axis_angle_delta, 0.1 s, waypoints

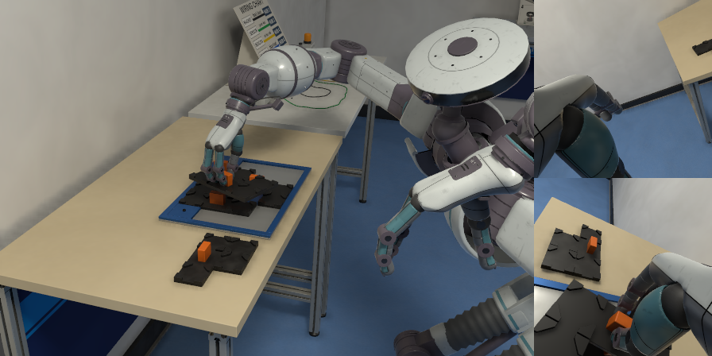R 677 -189 106, 1 -1 -100, 63 78 0, 13, tips 22 40 153, 30 73 154, 6 74 154. L 329 503 306, 0 0 -100, -100 0 0, 119, tips 21 14 152, 30 -130 154, 6 -130 154. Base. Camera 574 1221 761, 0 -91 -42, -100 0 2

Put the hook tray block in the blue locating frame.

right position: -1.5 3.4 -0.9; rotation: 0.06 0.06 1.00 12.3; gripper: 0.1; thumb: 0.2 1.6 -0.5; index: 0.0 -1.0 -0.4; middle: 0.0 -0.5 -0.2
left position: 0.0 0.0 0.0
base: 0.0 -0.1 0.0
